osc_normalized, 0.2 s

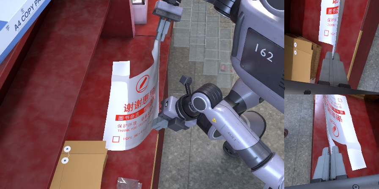R 182 -444 152, 67 32 -67, 70 -59 41, 6. L 426 -151 152, 35 -52 -78, -55 55 -62, 2. Camera 757 307 968, -34 -54 -77, -80 60 -7

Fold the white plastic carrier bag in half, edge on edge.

[0.000, 0.000, 0.000, 0.000, 0.000, 0.000, 1.00, 0.000, 0.000, 0.000, 0.000, 0.000, 0.000, 1.00]
